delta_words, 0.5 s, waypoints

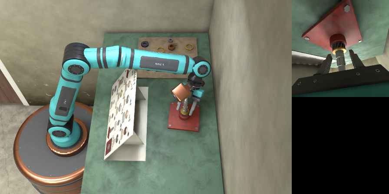R 138 1324 807, -30 78 -55, 88 0 -48, 55. Base. Camera 1399, -3 83 56, 100 4 0

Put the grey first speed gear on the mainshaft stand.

R right 13 up 24 away 28 tipaway 0 B500500500
